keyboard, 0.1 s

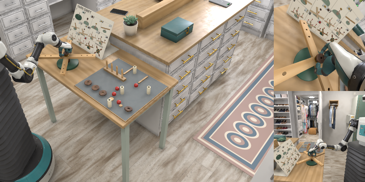R -486 1206 1649, -1 100 0, 70 1 72, 19, tips 16 23 106, 18 70 108, 6 44 64, -10 41 57, -22 41 52. Base. Camera 2088, 1 69 73, 100 -2 0

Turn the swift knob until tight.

> e11 x15
